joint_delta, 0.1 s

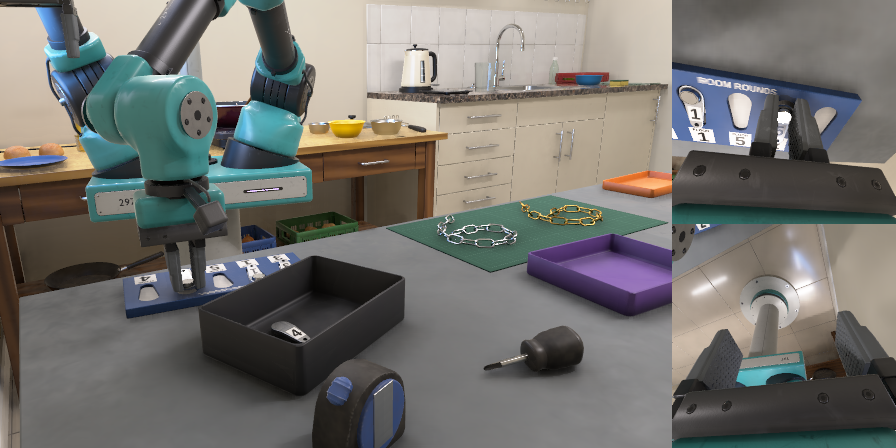R joints -15 18 113 -23 57 29, 527 -228 1076, 0 0 -100, 0 -100 0, 94. L joints -26 66 79 -25 47 50, 691 -68 812, 0 0 -100, 9 -100 0, 14. Camera 1302 -77 1046, -91 29 -29, 31 95 -2

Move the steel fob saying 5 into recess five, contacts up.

L505482516499501495486
